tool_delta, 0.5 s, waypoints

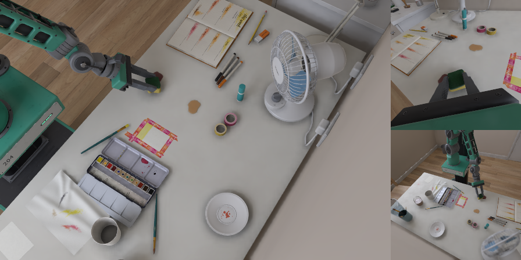R -164 1093 678, 73 68 9, 13 -1 -99, 39. Camera 1121, -1 91 41, 100 1 0

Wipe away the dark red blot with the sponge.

R497444504500500500498
